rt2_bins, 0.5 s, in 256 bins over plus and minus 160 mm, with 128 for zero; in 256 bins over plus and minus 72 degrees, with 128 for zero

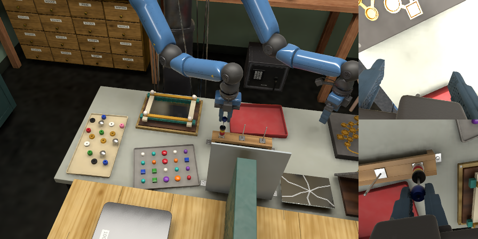R 520 85 163, 0 0 -100, -30 -95 0, 21. L 548 530 136, 0 0 -100, 57 -82 0, 94. Base. Camera 1338 -245 1078, -67 12 -73, 17 99 0

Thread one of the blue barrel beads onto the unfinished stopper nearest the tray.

0 128 127 124 128 128 128 221 128 128 128 128 128 128 0 128 128 128
